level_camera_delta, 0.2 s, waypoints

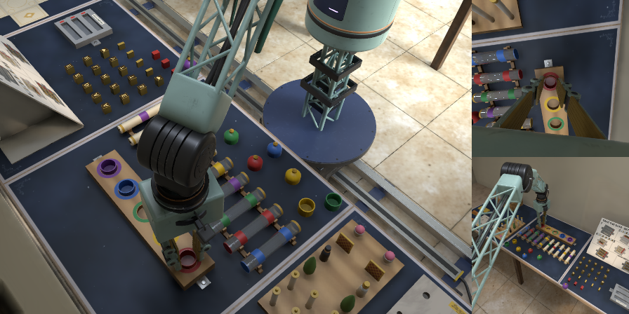R -57 843 398, 0 100 0, -90 0 -44, 37. Base. Camera 896, 4 79 61, 100 -5 0

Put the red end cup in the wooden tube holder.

R500500500500500500514 B500500500
